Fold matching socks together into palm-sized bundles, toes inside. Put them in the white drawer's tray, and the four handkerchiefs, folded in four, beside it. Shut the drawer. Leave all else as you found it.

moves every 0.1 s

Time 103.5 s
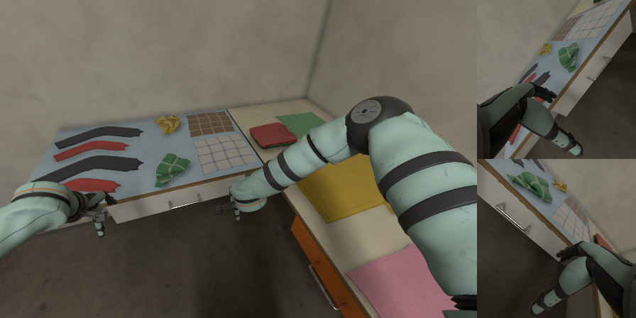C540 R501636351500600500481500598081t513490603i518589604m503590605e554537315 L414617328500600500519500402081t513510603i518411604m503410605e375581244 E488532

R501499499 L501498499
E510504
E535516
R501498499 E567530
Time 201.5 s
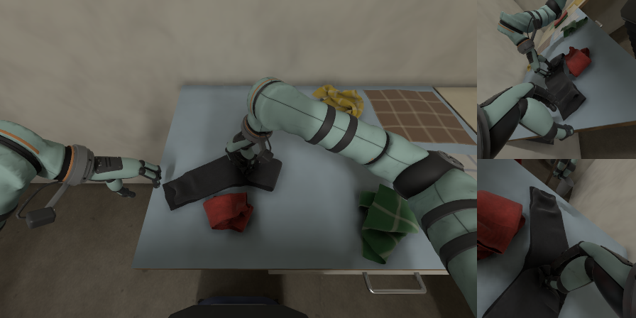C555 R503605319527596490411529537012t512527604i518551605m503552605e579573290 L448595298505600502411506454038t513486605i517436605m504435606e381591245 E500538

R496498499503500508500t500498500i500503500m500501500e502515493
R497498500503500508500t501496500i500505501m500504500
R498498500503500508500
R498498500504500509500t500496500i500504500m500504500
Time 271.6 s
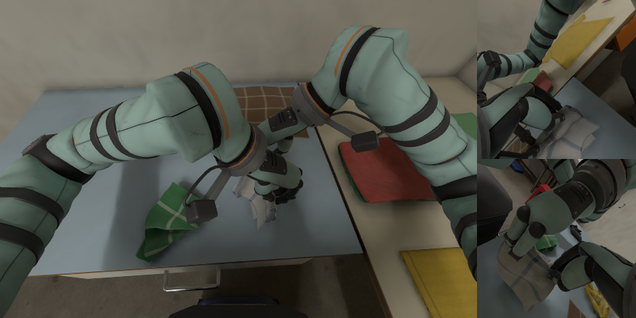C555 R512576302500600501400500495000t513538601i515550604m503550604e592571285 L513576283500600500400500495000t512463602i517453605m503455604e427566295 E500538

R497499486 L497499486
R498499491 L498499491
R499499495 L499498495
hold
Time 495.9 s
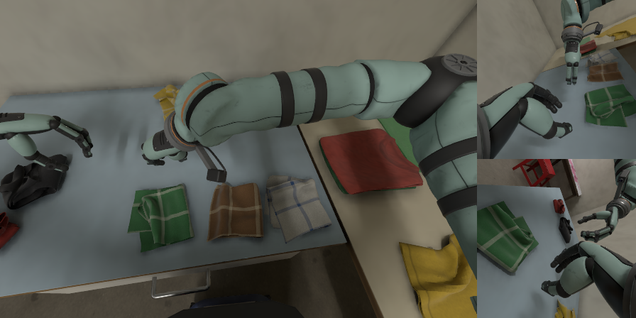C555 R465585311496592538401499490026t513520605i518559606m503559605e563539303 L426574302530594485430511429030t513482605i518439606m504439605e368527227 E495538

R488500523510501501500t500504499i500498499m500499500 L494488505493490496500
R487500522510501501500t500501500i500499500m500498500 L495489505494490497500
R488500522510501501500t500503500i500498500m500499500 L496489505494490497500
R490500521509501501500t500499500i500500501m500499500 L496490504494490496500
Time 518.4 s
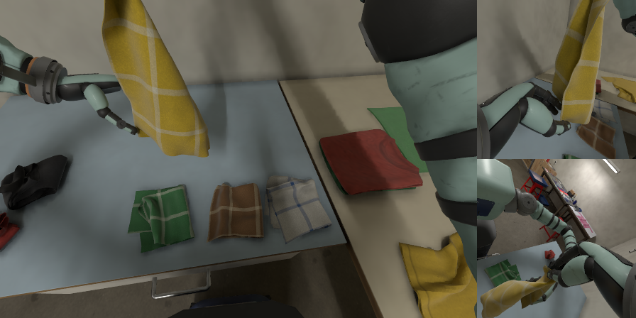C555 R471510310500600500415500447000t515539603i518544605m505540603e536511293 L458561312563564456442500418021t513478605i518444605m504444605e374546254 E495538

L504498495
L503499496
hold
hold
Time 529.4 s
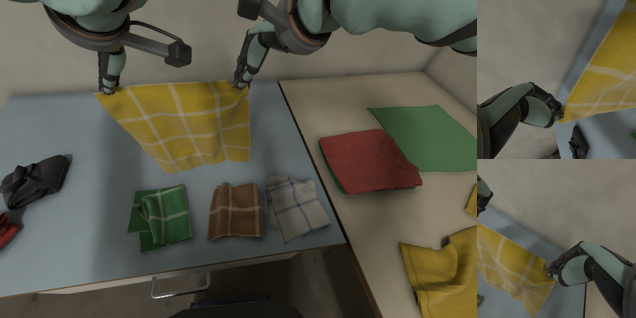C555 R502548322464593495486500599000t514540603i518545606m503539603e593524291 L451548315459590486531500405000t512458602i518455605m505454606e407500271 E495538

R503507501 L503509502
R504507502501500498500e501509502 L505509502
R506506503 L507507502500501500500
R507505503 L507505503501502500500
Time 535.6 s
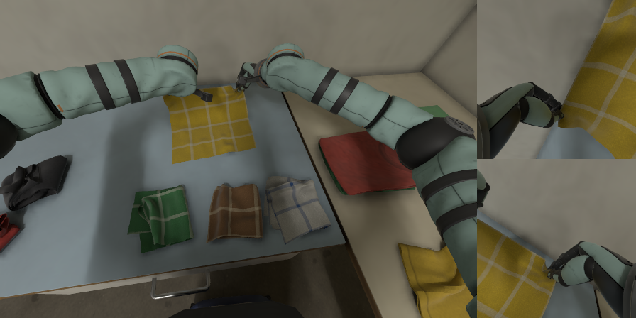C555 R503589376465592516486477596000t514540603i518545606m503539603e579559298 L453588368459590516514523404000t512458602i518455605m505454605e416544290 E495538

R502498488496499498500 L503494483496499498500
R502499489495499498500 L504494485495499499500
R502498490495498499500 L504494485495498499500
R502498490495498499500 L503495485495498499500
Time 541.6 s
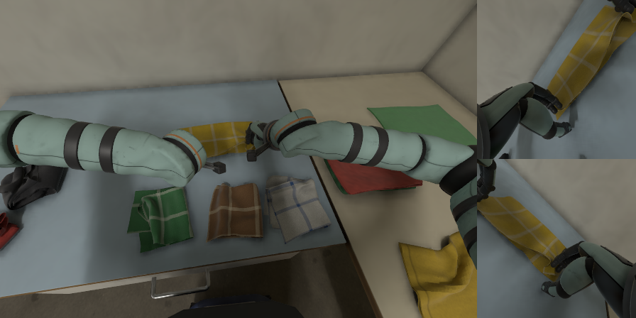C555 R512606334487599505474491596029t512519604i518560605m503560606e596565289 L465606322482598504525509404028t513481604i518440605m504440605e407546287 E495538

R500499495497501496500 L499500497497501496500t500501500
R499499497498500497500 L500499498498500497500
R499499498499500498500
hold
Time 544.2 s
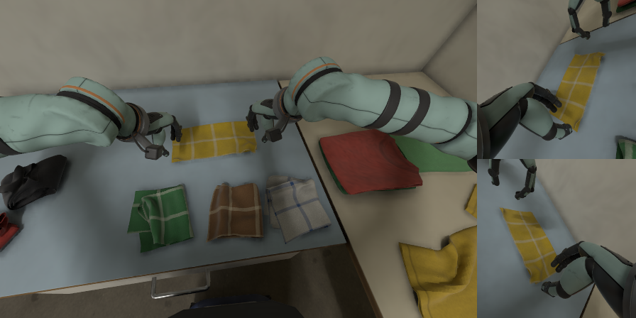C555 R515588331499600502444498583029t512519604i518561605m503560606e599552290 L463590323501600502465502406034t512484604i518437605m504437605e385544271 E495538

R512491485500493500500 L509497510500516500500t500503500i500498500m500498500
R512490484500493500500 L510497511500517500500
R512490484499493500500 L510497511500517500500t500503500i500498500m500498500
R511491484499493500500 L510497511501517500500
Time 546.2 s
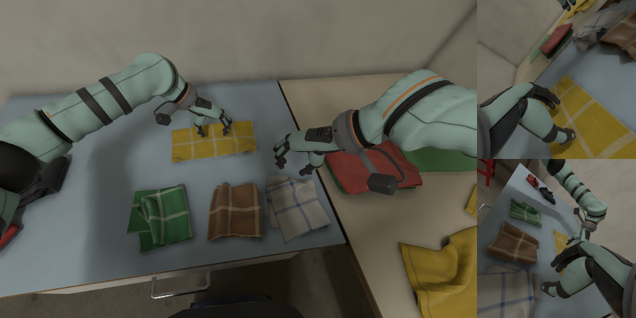C555 R528581302498600501411498546029t512519604i518561605m503560606e620544270 L485602344503600500401503484049t513492604i518430605m503430605e412562287 E495538

R500498494500496499500 L500509499
R500499495 L500508499
R500499495500498500500 L499507499
L499505499
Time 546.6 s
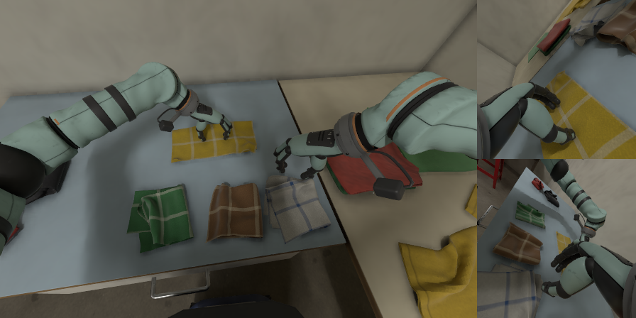C555 R528581300499600501409498542029t512519604i518561605m503560606e620543269 L485607344503600500401503484049t513492604i518430605m503430605e413564287 E495538

R500498498 L500502499
L499502499
L499502499
R499499499
hold
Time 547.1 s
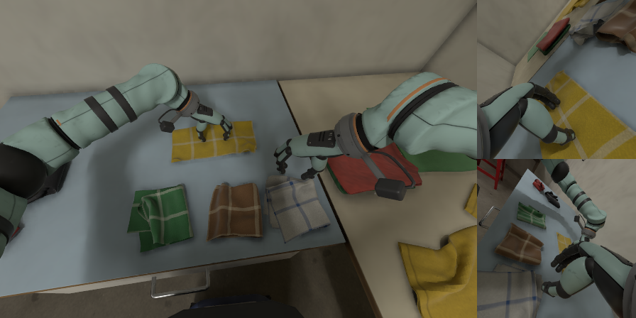C555 R528581300498600501409498541029t512519604i518561605m503560606e620543269 L485607345502600501401502484049t512492604i518430605m503430605e413565287 E495538

Lt500499500
Lt501494500i499503500m500502500
L499502499t501490500i499506500m500503500
Lt501487499i499508499m500504499
Lt501485499i500508499m500505499
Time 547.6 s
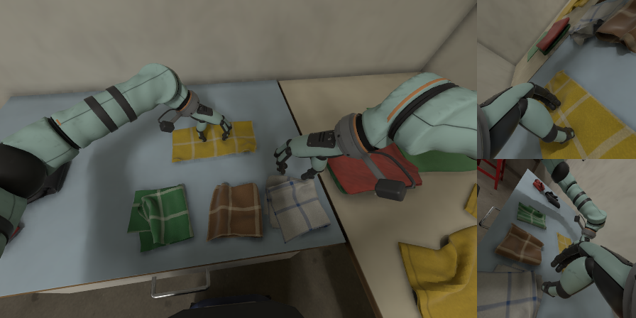C555 R528581300499600501409498541029t512519604i518561605m503560606e620543270 L485607345502600501401502484042t513488604i517435605m503432605e413564288 E495538

Lt501484498i500509499m500506499
Lt501489498i500506499m500506499
Lt500494499m500505500
Lt500499500i500501500
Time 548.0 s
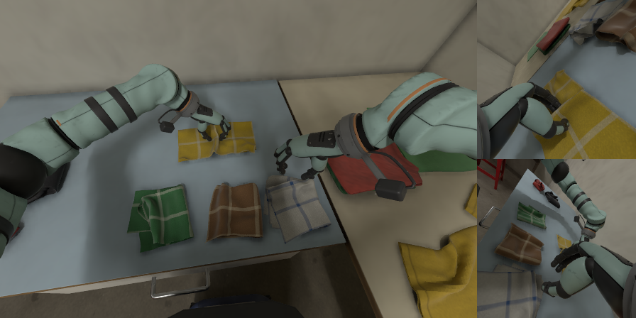C555 R528581300498600501409498541029t512519604i518561605m503560606e620543269 L485607344502600501401502484021t513474602i517443604m504439604e413565287 E495538

Lt500503501i500499501
Lt499507502i501497501m500500501
L499501499500500499500t499508502i501497501m500500501
Lt499506502i500499501m500501501
Lt500501501i500501500
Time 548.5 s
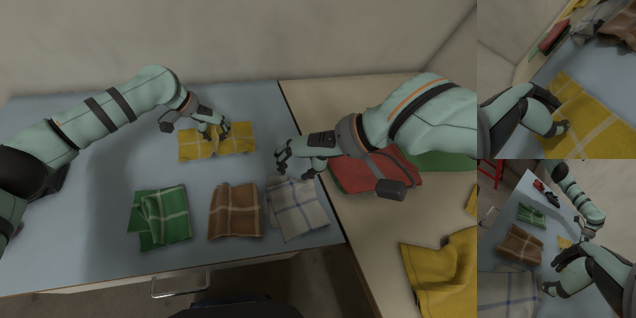C555 R528581300498600501409498541029t512519604i518561605m503560606e620543269 L485607344503600501401504484023t513476603i518441605m503440605e413565287 E495538

Lt501493499i499507499m500503499
L498502499500500499500t502483495i500513497m500506498
Lt503476490i499518494m500509496
L500501499500500499500t503477490i500516494m500509497
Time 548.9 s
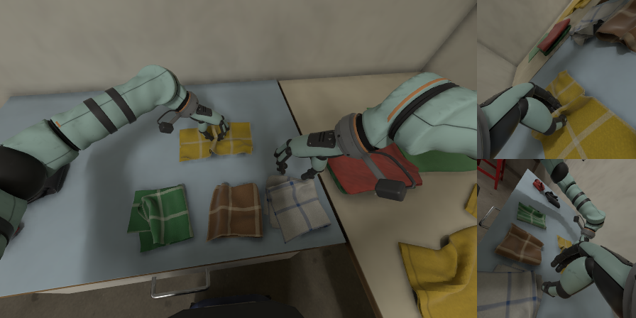C555 R528581300499600501409498541029t512519604i518561605m503560606e620543269 L485608344504600501401504484004t514465601i517450603m504445603e413565287 E495538

L499500498500500499500t502482492i499514495m500508498
Li500514495
L499500499501500499500t502484492i499515494m500507498
Lt502482491i499517493m501508498
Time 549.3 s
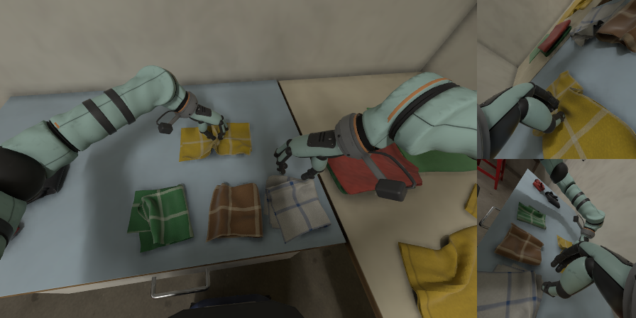C555 R528581300499600501409498541029t512519604i518561605m503560606e620543269 L485607344506600501401506484000t515462600i518450604m503449603e412566287 E495538

L499501499500500499500
L499501499500500499500t503481490i500519492m501508497
L499501499500500499500t504480489m500508497
L499501499500500499500i502520491
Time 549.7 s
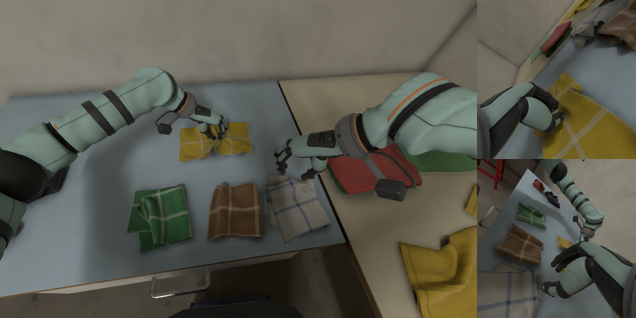C555 R528581300498600501409498541029t512519604i518561605m503560606e620543269 L485607344508600501402508484000t514462601i519451604m504451604e412566286 E495538

L499501498500500499500t502479489m500508497
hold
Lt502478488m500509496
Li496519491m500509496
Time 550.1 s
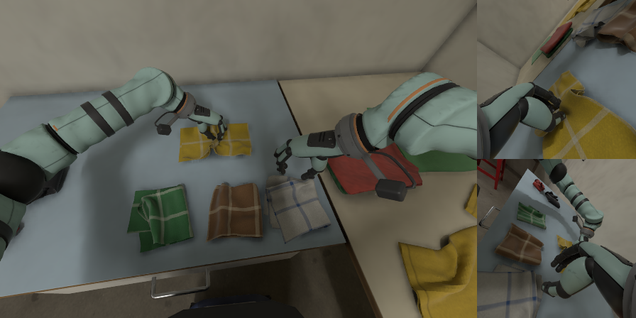C555 R528581300499600501409498541029t512519604i518561605m503560606e620543269 L485607344509600501402509484000t515462601i521451605m503451604e412567286 E495538

hold
Li496520491m501509496
L499500499
L499497499500500501500t503478487i499521490
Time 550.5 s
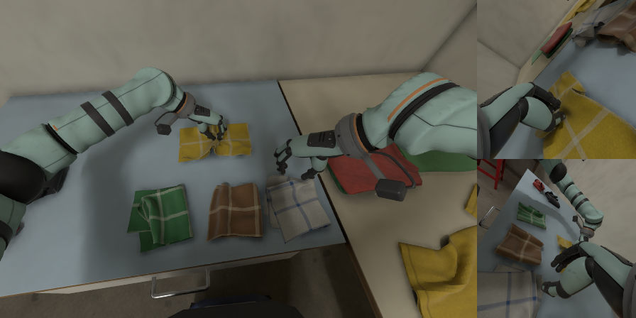C555 R528581300498600501409498541029t512519604i518561605m503560606e620543269 L485607344509600501402509484000t515462601i520451605m504452604e412567286 E495538

L500493499t503477487
L500486499500501502500m500508496
L499481498500501502500t503477487i498521490
L499479498500500502500
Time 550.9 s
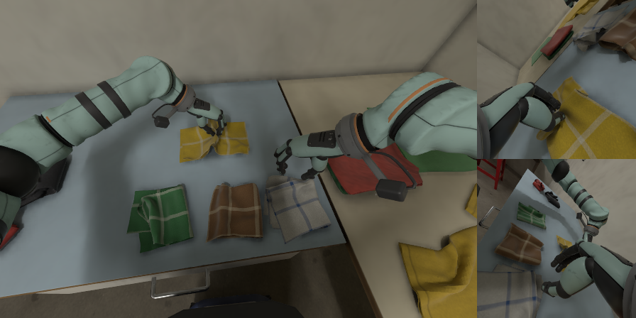C555 R528581300498600501409498541029t512519604i518561605m503560606e620543269 L484601344506600501401506485000t514462601i518451605m503453604e411563287 E495538

L500479498500500502500
L500479498499500502500m501508496
L498477498t503477487
L497476497500501501500
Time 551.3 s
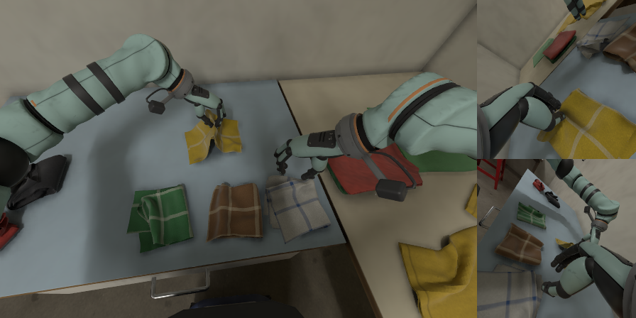C555 R528581300498600501409498541029t512519604i518561605m503560606e620543269 L484592344503600500401503485000t514462602i518451605m504453604e411558288 E495538

L496473495500501501500
L493472494500501502500
L491472493i498522489e495481500
L491474492
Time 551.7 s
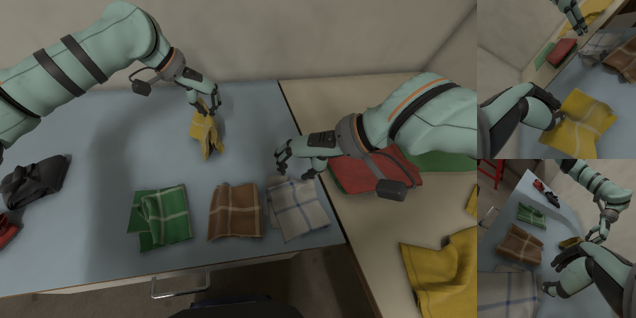C555 R528581300498600501409498541029t512519604i518561605m503560606e620543269 L481581341501600501401501486000t514462602i518451605m504453604e409550288 E495538

L489477491499501501500
L488482491
L487487489
L484491486
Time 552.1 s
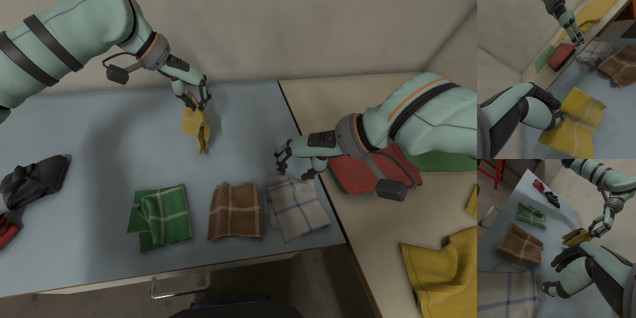C555 R528581300498600501409498541029t512519604i518561605m503560606e620543269 L476574337501600500401501487000t514462602i518451605m504453604e404545285 E495538

L480493483
L476493480
L472494478
L470495475
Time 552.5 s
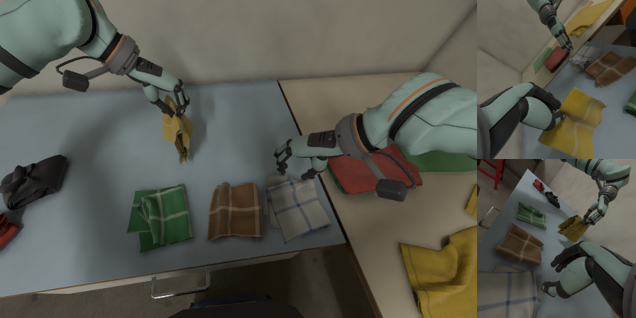C555 R528581300498600501409498541029t512519604i518561605m503560606e620543269 L465572328501600500401501487000t514462602i518451605m504453604e393544278 E495538

L469495474
L468495473
L467496472
L467497472
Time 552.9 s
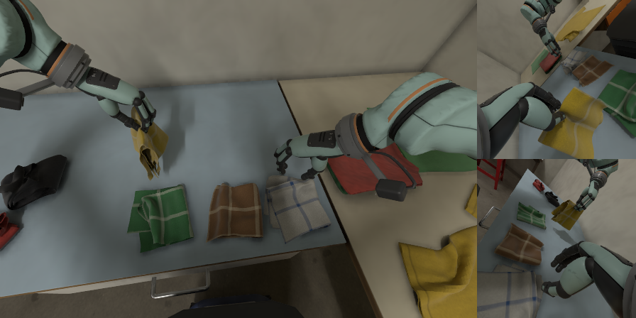C555 R528581300498600501409498541029t512519604i518561605m503560606e620543269 L450570317501600501401501487000t514462602i518451605m504453604e381542265 E495538

L469497473
L471497475
L472498476
L473500476
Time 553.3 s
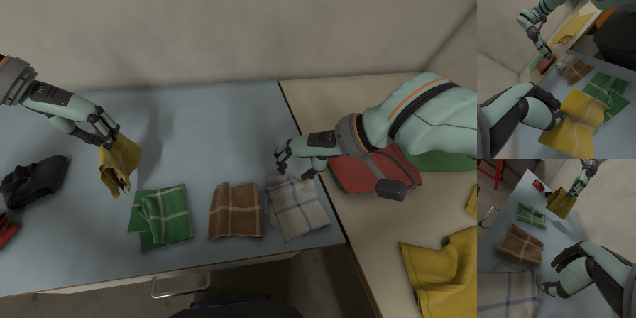C555 R528581300498600501409498541029t512519604i518561605m503560606e621543269 L438570306501600501401501487000t514462602i518451605m504453604e372539250 E495538

L474500476
L474500476
L473501476
L474501476
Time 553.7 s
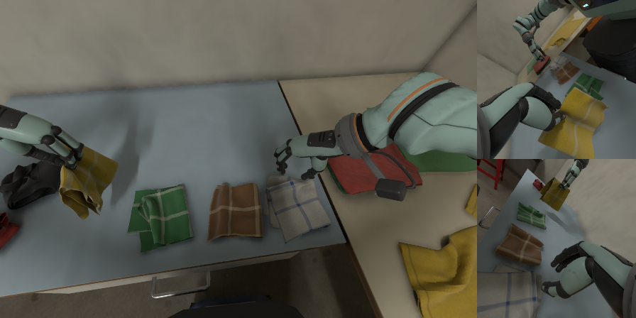C555 R528581300498600501409498541029t512519604i518561605m503560606e621543269 L426571296501600500401501487000t514462602i518451605m504453604e368531234 E495538

L477500479
L483500484
L487500488
L488500490500500501500
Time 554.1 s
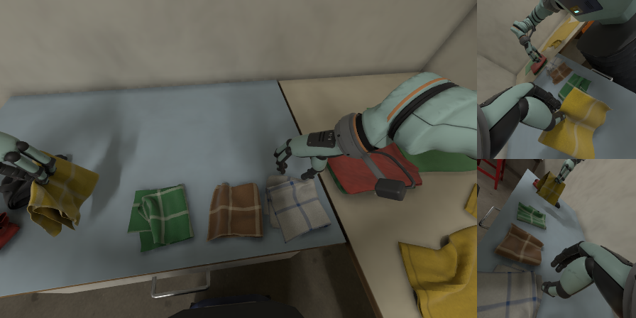C555 R528581300499600501409498541029t512519604i518561605m503560606e620543269 L418571290501600500401501487000t514462602i518451605m504453604e369523223 E495538

L487500489
L484501485e498504485
L482501484e497509483
L481502484e498510484
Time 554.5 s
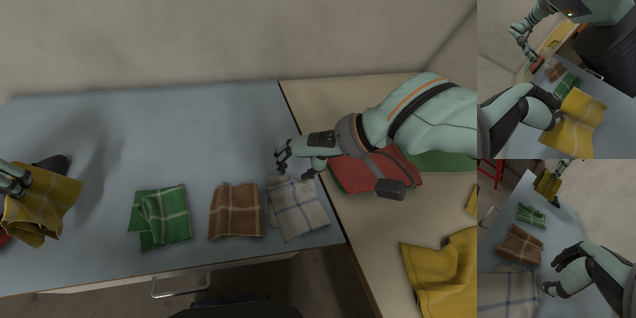C555 R528581300499600501409498541029t512519604i518561605m503560606e620543269 L411572284500600501401500487000t514462602i518451605m504453604e369522215 E495538

L482503486499500500500e499508488
L483503489e499508490
L483503490e499507491
L484504491e500505493
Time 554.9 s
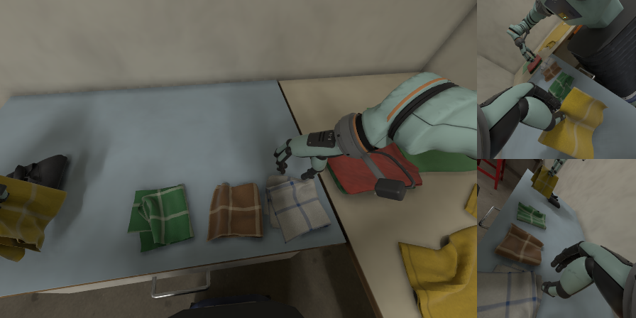C555 R528581300499600501409498541029t512519604i518561605m503560606e621543270 L403574280501600500401501487000t514462602i518451605m504453604e368526208 E495538

L487503492e500505494
L491502494e500504497
L494501496e499504499
Le499502501
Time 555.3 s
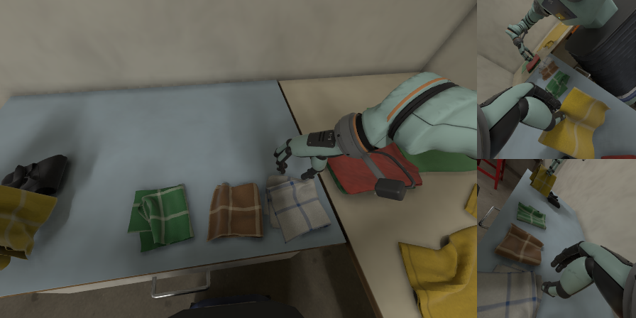C555 R528581300499600501409498541029t512519604i518561605m503560606e621543270 L399576278500600500401500487000t514462602i518451605m504453604e368529206 E495538

hold
hold
hold
hold
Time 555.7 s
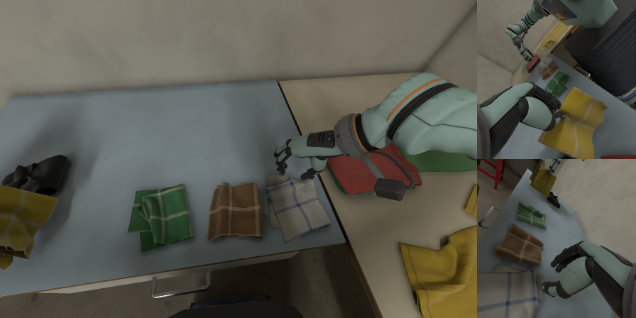C555 R528581300499600501409498541029t512519604i518561605m503560606e620543270 L399576278500600500401500487000t514462602i518451605m504453604e368529206 E495538

hold
hold
hold
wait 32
L501502499500500502500
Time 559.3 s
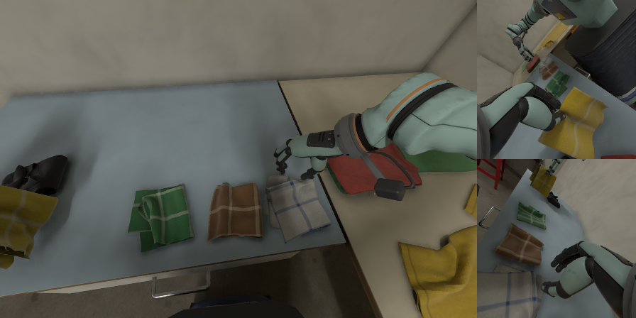C555 R528581300499600501409498541029t512519604i518561605m503560606e621543270 L399576278500600500401500487000t514462602i518451605m504453604e368529206 E495538

L502507500500500505500
L504511500499500506500
L505513499499500507500
L506511500499500507500
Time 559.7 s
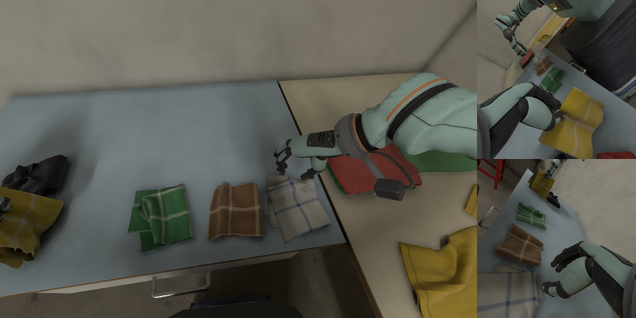C555 R528581300499600501409498541029t512519604i518561605m503560606e621543270 L400581278491600499401491487000t514462602i518451605m504453604e368528207 E495538

L508507500499500507500
L510505500499500507500
L513504501500500507500
L514503501500500507500
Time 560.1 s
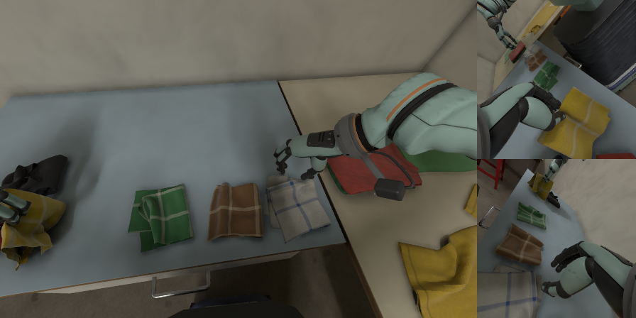C555 R528581300499600501409498541029t512519604i518561605m503560606e621543270 L404585279481598497403481487000t514462602i518451605m504453604e368526211 E495538

L514503501499500506500
L515503501499500505500
L515503501500500505500
L515504501500500505500
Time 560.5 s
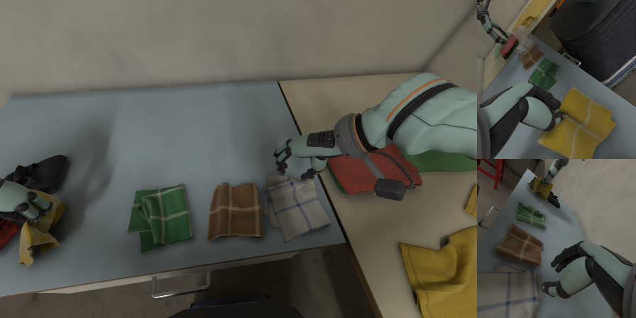C555 R528581300499600501409498541029t512519604i518561605m503560606e620543270 L410587280472596496405472487000t514462602i518451605m504453604e368525217 E495538

L515504501499500505500
L515504501499500505500
L514505501500500505500
L514507501500500504500
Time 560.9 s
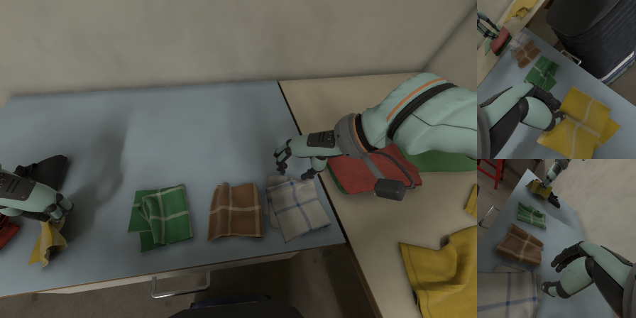C555 R528581300499600501409498541029t512519604i518561605m503560606e620543270 L416589280464593495408464488000t514462602i518451605m504453604e368523225 E495538

L514507501500500504500
L513507500500500504500
L512508500499500504500
L512508501499500503500
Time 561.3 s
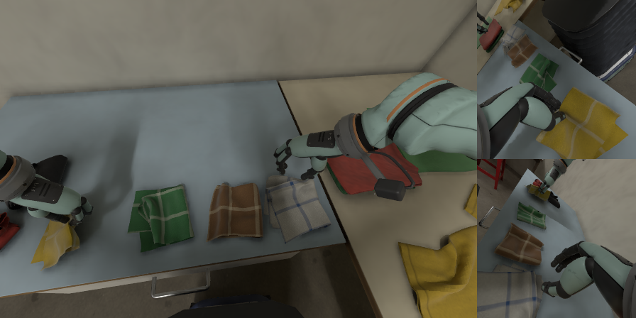C555 R528581300499600501409498541029t512519604i518561605m503560606e620543270 L422593281458591494410458488000t514462602i518451605m504453604e370522234 E495538

L511508501500500503500
L510508500500500503500
L510509500500500503500
L509509500500500503500
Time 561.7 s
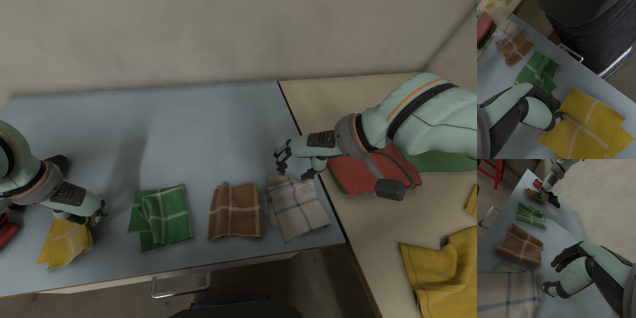C555 R528581300499600501409498541029t512519604i518561605m503560606e620543270 L426598282454589494412453488000t514462602i518451605m504453604e372522242 E495538

L509508500500500503500
L508507500500500502500e509497518
L508507500500501502500e508497517
L508506500500500502500e508502517
